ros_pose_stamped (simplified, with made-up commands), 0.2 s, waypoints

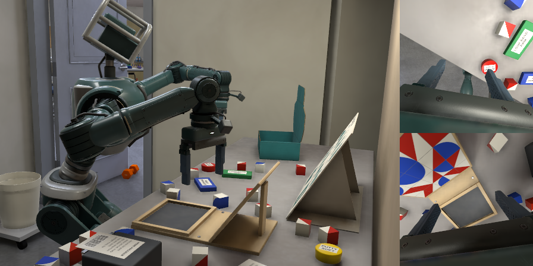R 324 -492 923, 1 0 -100, -73 -69 -1, 110. L 444 185 907, 0 0 -100, -10 -99 0, 80. Base. Camera 243 -1458 1218, 7 98 -19, 100 -7 3
right_pose: {position: {x: 0.3236, y: -0.4925, z: 0.9228}, orientation: {x: -0.918, y: 0.396, z: -0.006, w: 0.001}}
right_gripper: {position: 0.1100}
left_pose: {position: {x: 0.4436, y: 0.1847, z: 0.9074}, orientation: {x: 0.999, y: -0.052, z: 0.000, w: 0.001}}
left_gripper: {position: 0.0804}
base: {forward: 0.0000, left: 0.0000, turn_left: 0.000}

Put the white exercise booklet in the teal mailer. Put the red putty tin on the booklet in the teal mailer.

right_pose: {position: {x: 0.3235, y: -0.4926, z: 0.9228}, orientation: {x: -0.918, y: 0.397, z: -0.006, w: 0.001}}
left_pose: {position: {x: 0.4433, y: 0.1849, z: 0.9076}, orientation: {x: 0.999, y: -0.052, z: 0.000, w: 0.001}}
base: {forward: -0.0123, left: -0.0266, turn_left: 0.010}
